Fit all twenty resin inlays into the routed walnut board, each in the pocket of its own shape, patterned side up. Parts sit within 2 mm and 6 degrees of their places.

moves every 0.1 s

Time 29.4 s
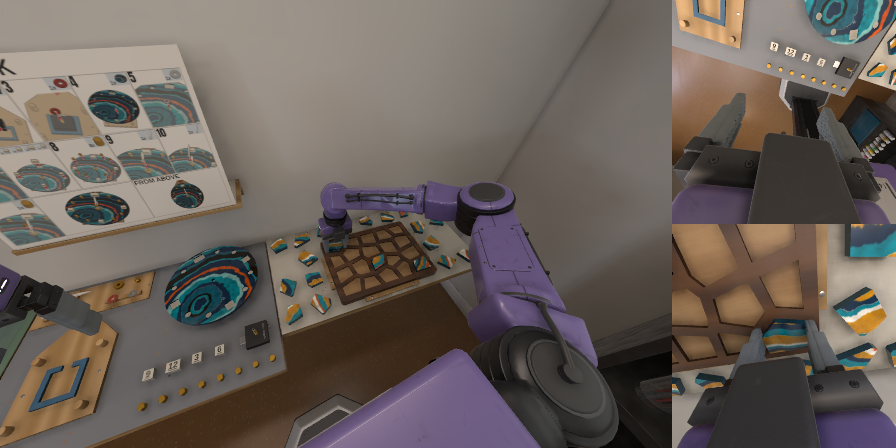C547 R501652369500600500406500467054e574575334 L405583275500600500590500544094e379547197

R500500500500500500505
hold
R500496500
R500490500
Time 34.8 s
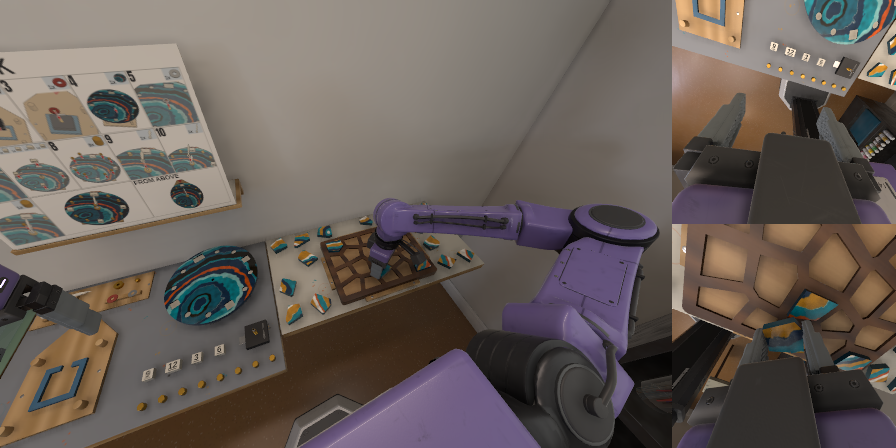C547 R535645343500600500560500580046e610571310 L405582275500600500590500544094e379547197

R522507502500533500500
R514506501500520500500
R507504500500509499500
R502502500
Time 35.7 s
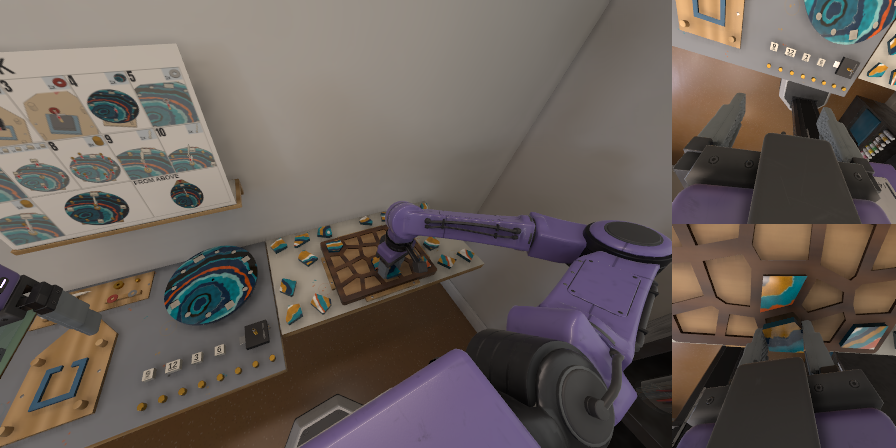C547 R541647343500600500582500558046e614574306 L405582275500600500590500544094e379547197

R500509499
R500509500
R500508500
R500507500
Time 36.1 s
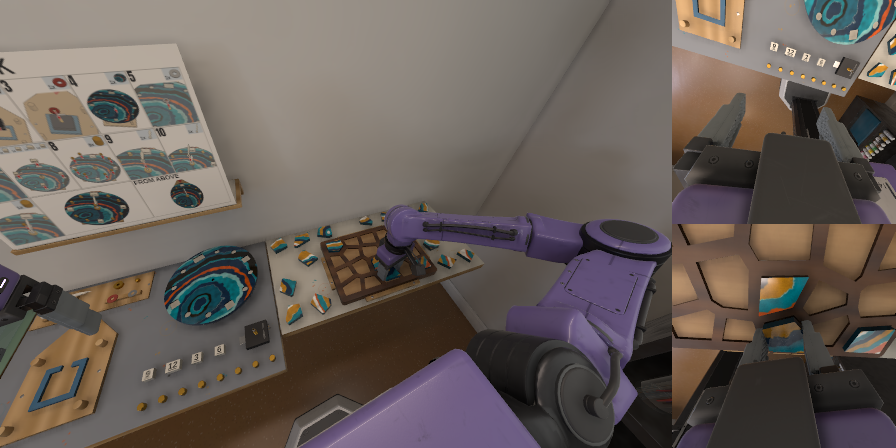C547 R541650343500600500582500557046e614574307 L405582274500600500590500544094e379547197

R500505500
R500504500
R500503500
hold
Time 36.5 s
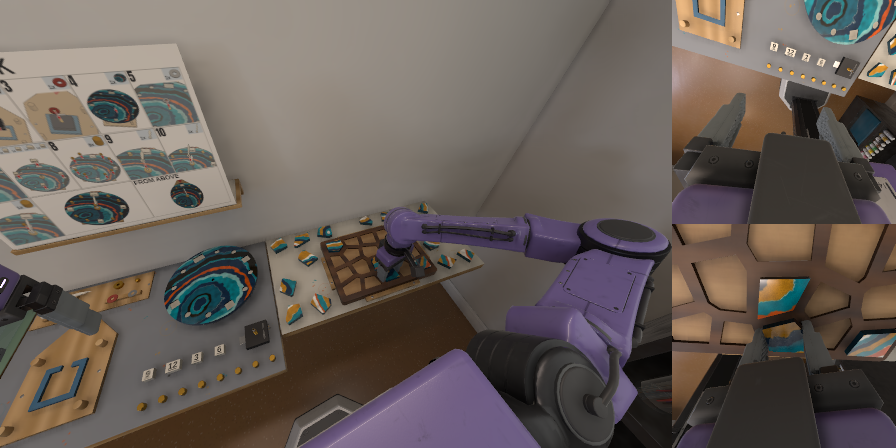C547 R541652343500600500582500557046e613574307 L405582274500600500590500544094e379547197

hold
hold
R500500500
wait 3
R500500500500500500510
R500500500500500500504
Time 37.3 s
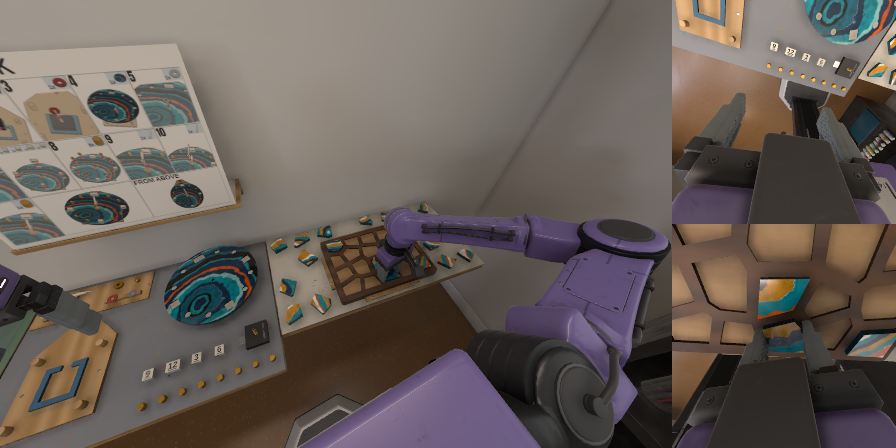C547 R541652343500600500582500557046e613574307 L405582275500600500590500544094e379547197

hold
hold
hold
R500496500
R500492499
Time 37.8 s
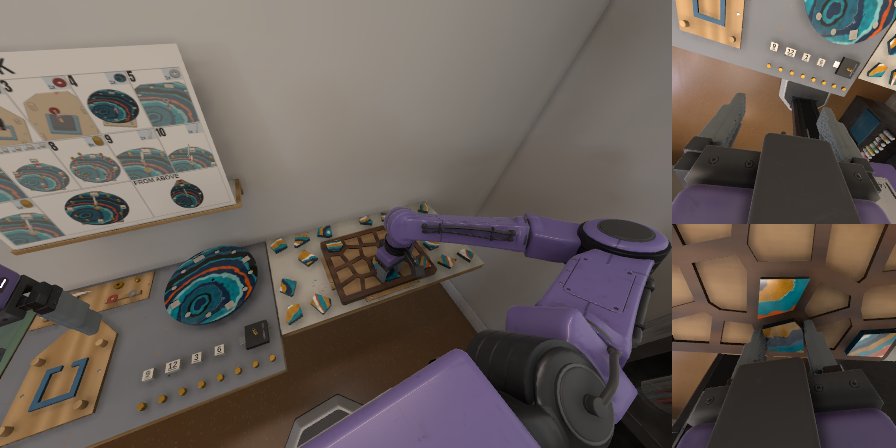C547 R541651343500600500582500557050e613574307 L405582274500600500590500544094e379547197

R501485500
R503481500
R512483503500499500500
R525489506499499500497
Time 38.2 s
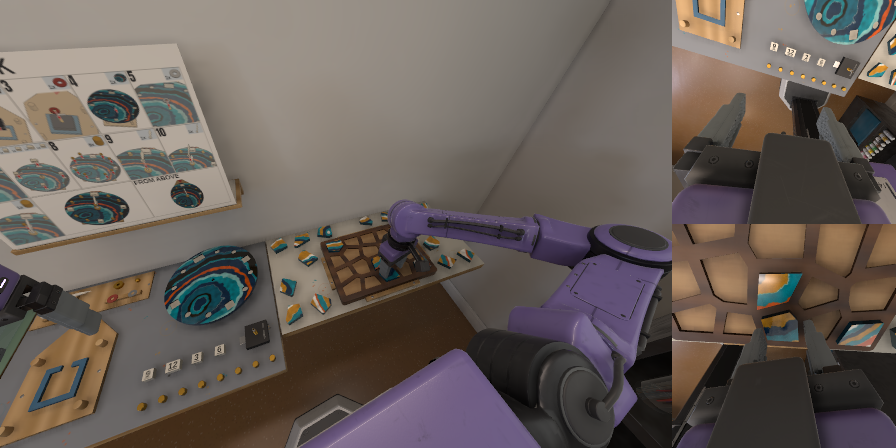C547 R544646344500600500582500558048e615575305 L405582275500600500590500544094e379547197

R543495512499498500500
R560498516500497500500
R572500519500497500500
R577501519500496499500
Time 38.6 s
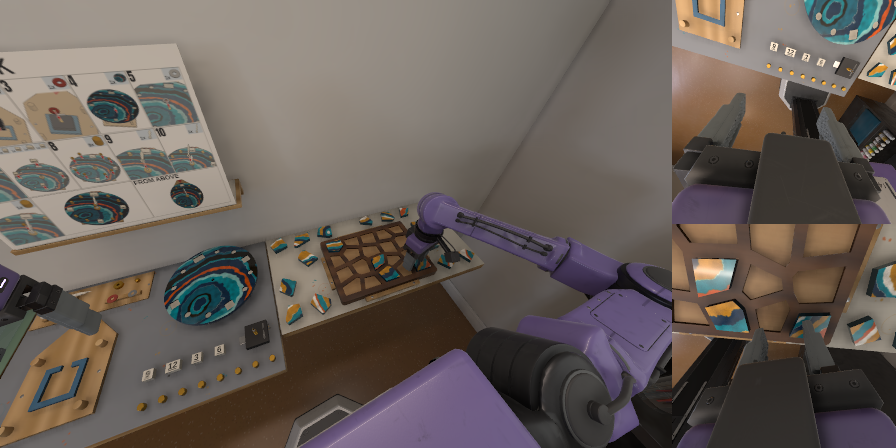C547 R563645349499600500580501560047e622583291 L405582274500600500590500544094e379547197

R579501520500496499500
R579500521500496499500
R580500521500497499500
R579500521500497499500
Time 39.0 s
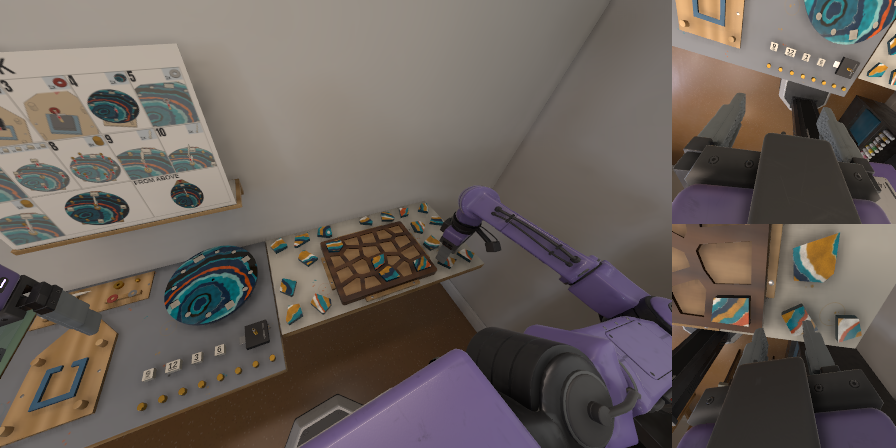C547 R590645357499600500577501564047e624590281 L405582275500600500590500544094e379547197

R574500519500497499500
R566500517500497499500e499505499
R549500513501497499500
R531500508
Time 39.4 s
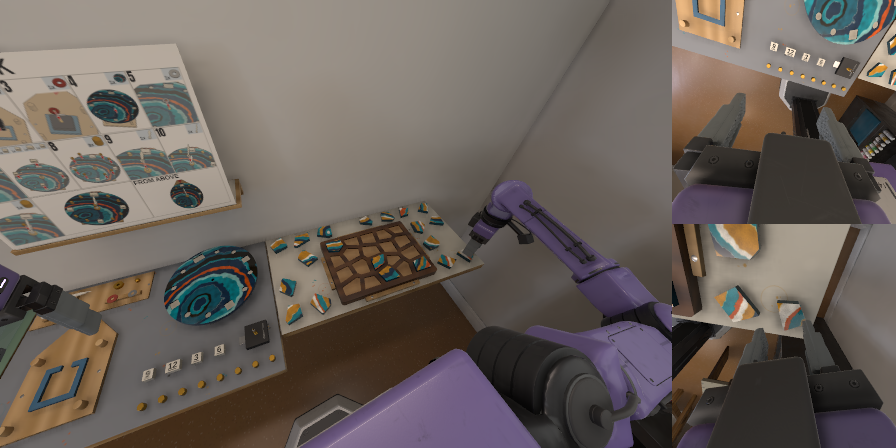C547 R610645362499600499575501566047e624592279 L405582274500600500590500544094e379547197

R515500504
hold
hold
hold
R500508501
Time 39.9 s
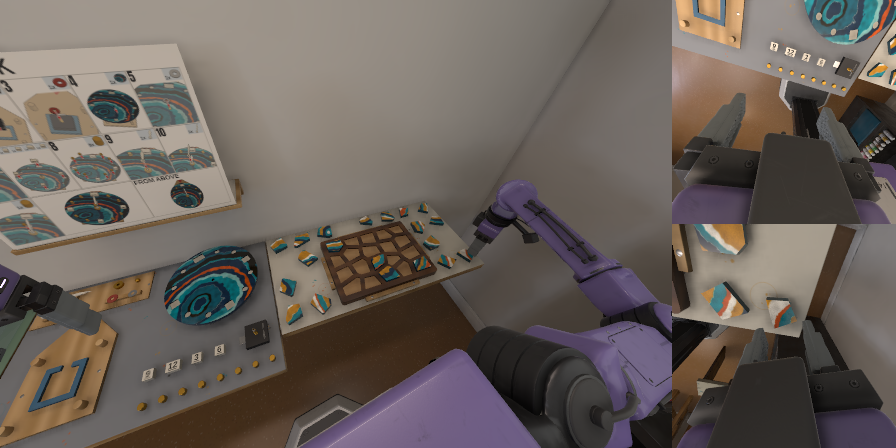C547 R614645363500600500575500567047e624592279 L405582275500600500590500544094e379547197

R500517501
R500525500
R500526500
R500522500
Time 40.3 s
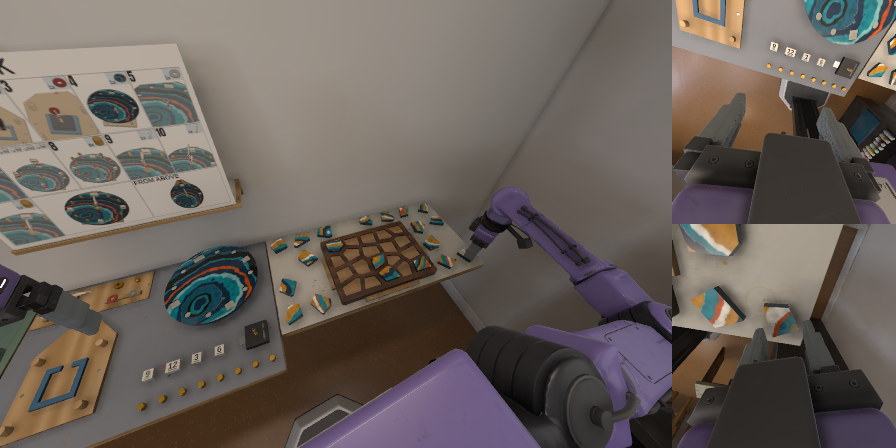C547 R614652363500600500575500567047e624593280 L405582274500600500590500544094e379547197

R500516500
R500509500
R500504500500501500481
R500501500
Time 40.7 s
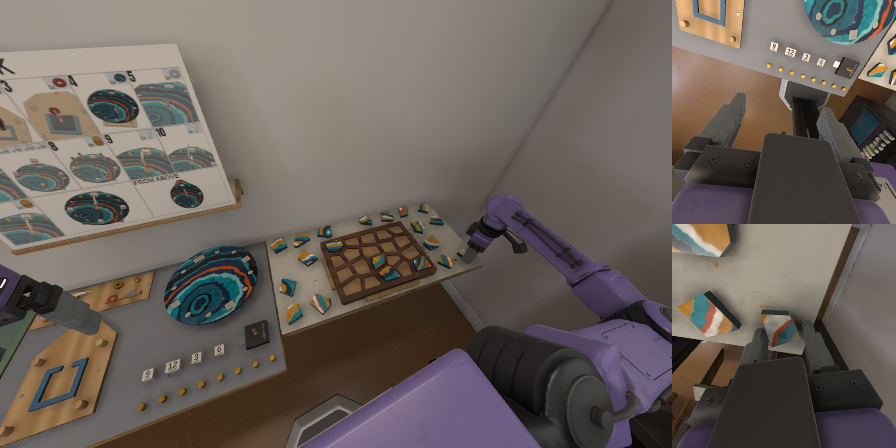C547 R614656363500600500575500567038e624593280 L405582274500600500590500544094e379547197

hold
hold
R500499499
R499493499
R497486499
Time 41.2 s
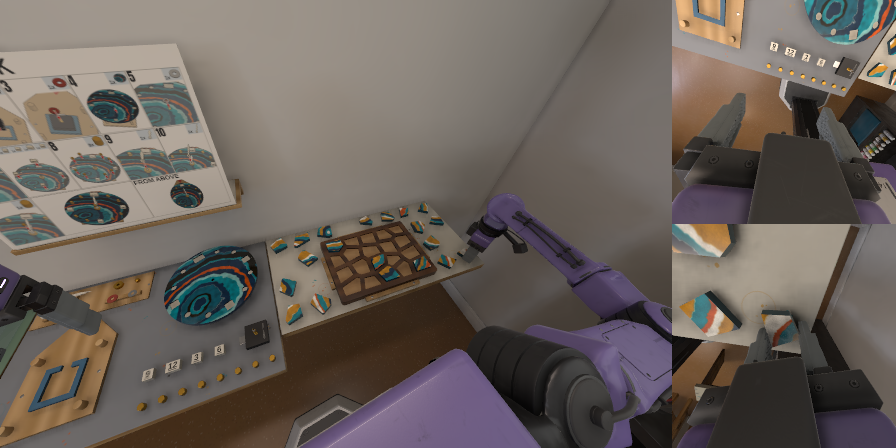C547 R614655363500600500575500566037e624593280 L405582274500600500590500544094e379547197

R497476499e500501499
R495470499
R485472499500501500500
R470480498500503500500
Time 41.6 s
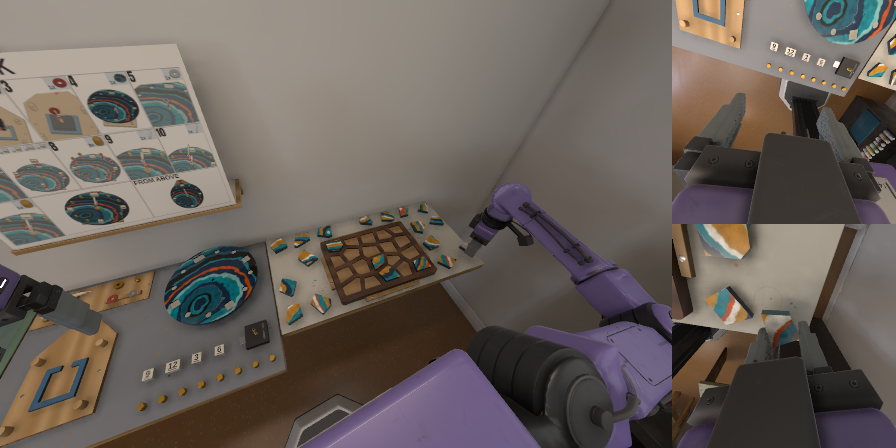C547 R611646362500600500576500566037e624593279 L405582275500600500590500544094e379547197

R449490497499505500500
R432496495499507500500
R420499494499508500500
R415500493500508500500
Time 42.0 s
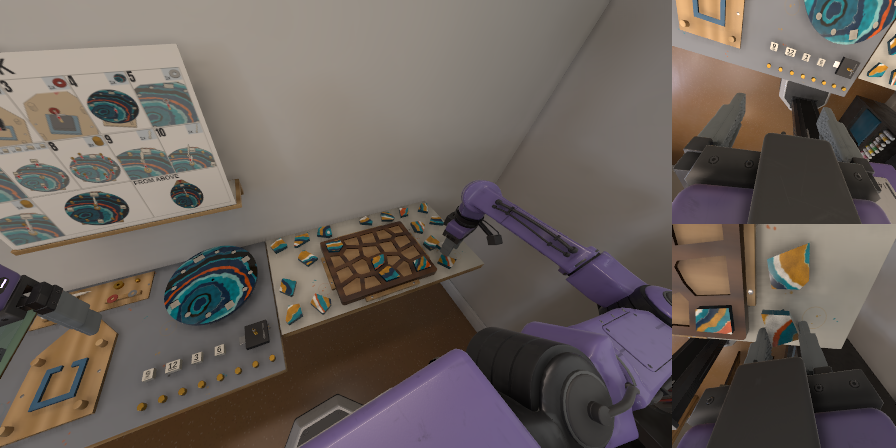C547 R588644361501600500581499559037e624588284 L405582274500600500590500544094e379547197

R413500493500508501500
R413500492500509501500
R413500492500509501500
R412500492500509501500
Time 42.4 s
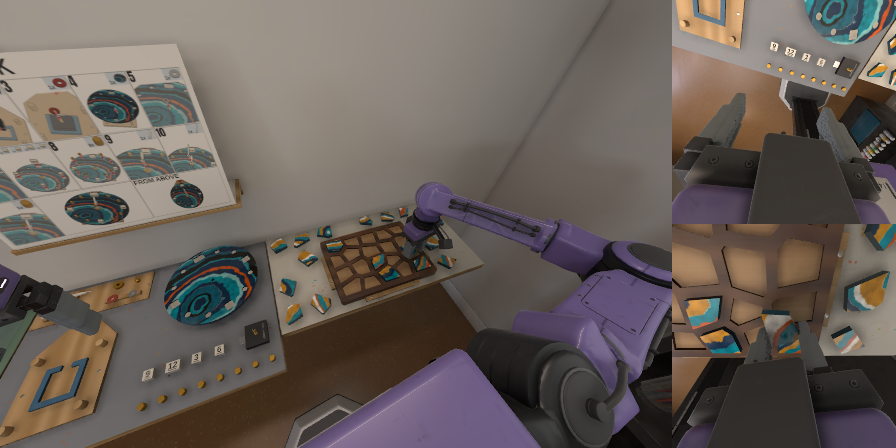C547 R558644358501600500586499550037e619578299 L405582275500600500590500544094e379547197

R412500493500508501500
R412500493500508501500
R413500493500509502500
R414501493500509502500
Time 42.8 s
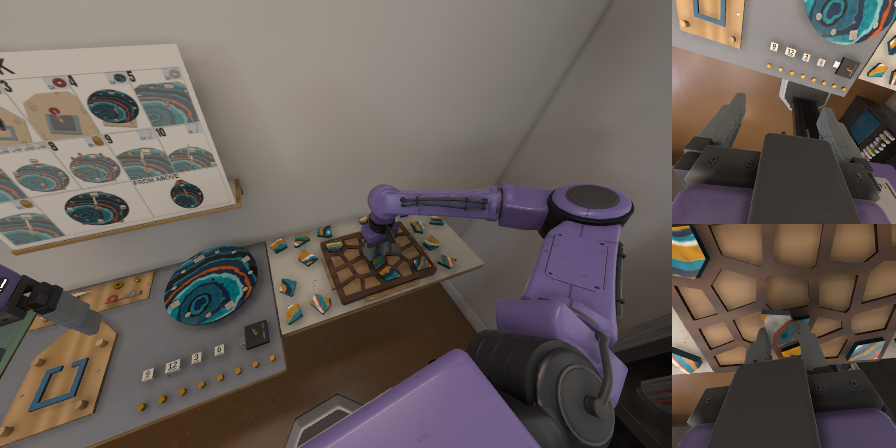C547 R528645355501600499591499541037e602565318 L405582274500600500590500544094e379547197

R420503493501508502500
R430505494501507501500e439488530
R450506496e456495519
R469506498500503501500
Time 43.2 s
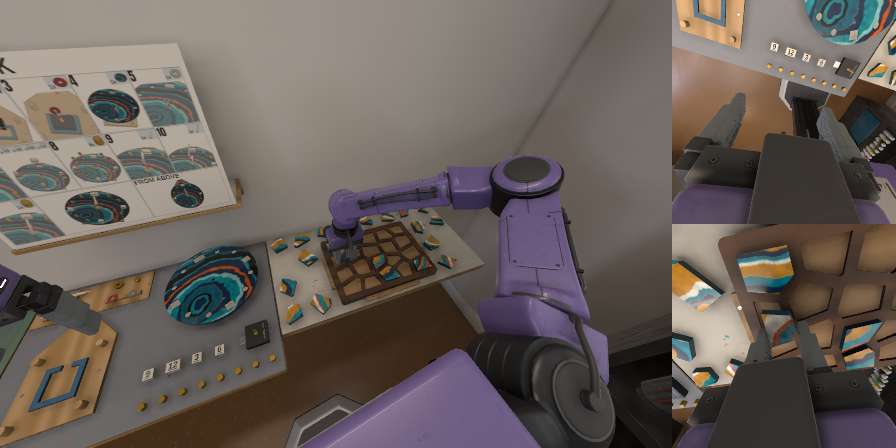C547 R507646353501600500594499534037e581559329 L405583274500600500590500544094e379547197

R486503500
hold
hold
hold
hold
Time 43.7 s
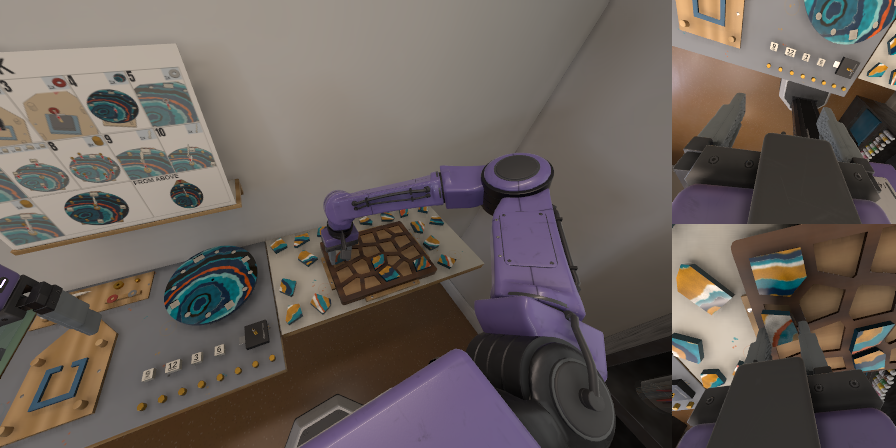C547 R504647353500600500594500534037e577559331 L405582275500600500590500544094e379547197

R500503500
R500507500
R500509500
R500509500
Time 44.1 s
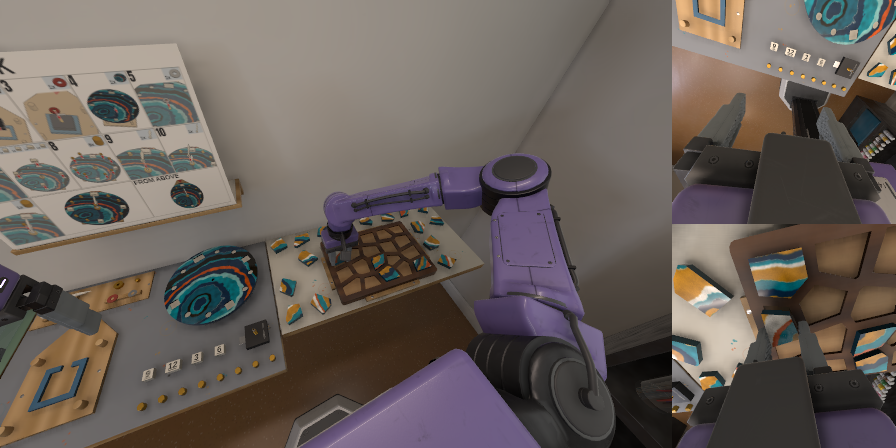C547 R504649353500600500594500534037e577560331 L405582275500600500590500544094e379547197

R500508500
R500507499
R500506500
R500504500
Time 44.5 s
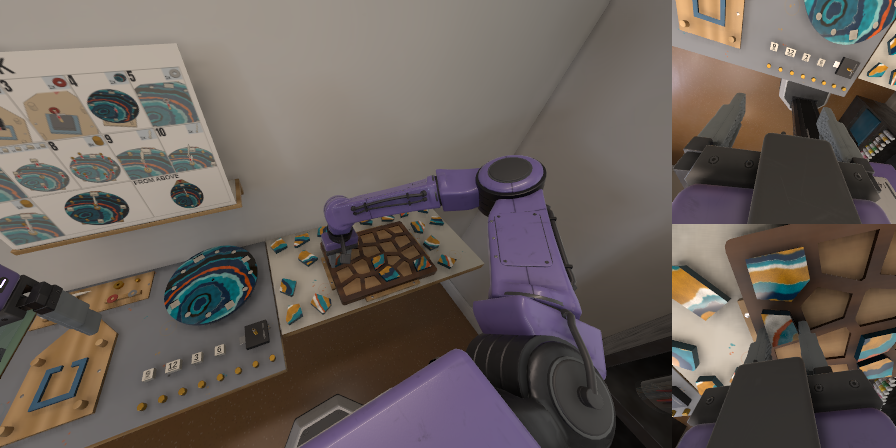C547 R504651353500600500594500534037e576560331 L405582274500600500590500544094e379547197

R500503500
hold
hold
R500501500500500500510
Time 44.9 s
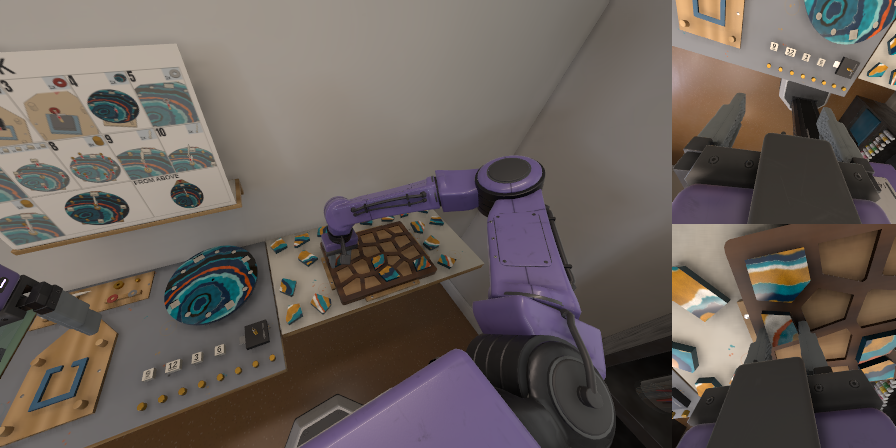C547 R504652353500600500594500534037e576561331 L405582275500600500590500544094e379547197

R500501500500500500504
hold
hold
R500500500
R500495500
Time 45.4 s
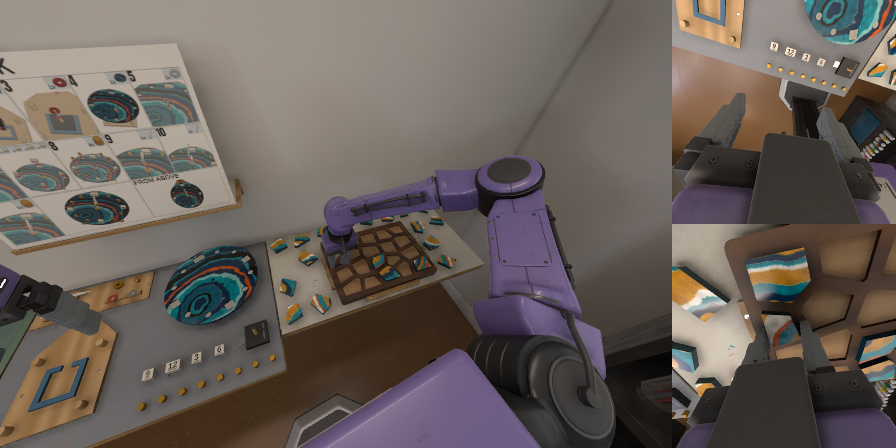C547 R504652353500600500594500534041e576561331 L405582275500600500590500544094e379547197

R500490500
R500483501
R499480503e505494497
R494483515501502500500e498497500
